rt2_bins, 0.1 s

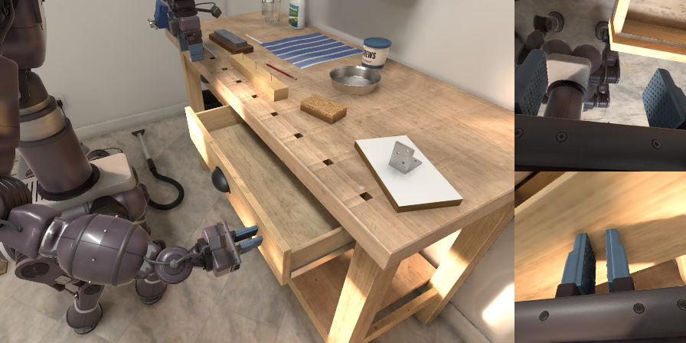R 437 -634 44, 100 -3 -4, -4 -95 -32, 14. L 508 -78 263, 0 0 -100, 0 -100 0, 94. Camera 264 -1020 587, 33 69 -65, 89 -45 -2

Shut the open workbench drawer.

0 147 128 129 128 128 128 217 128 128 128 128 128 128 0
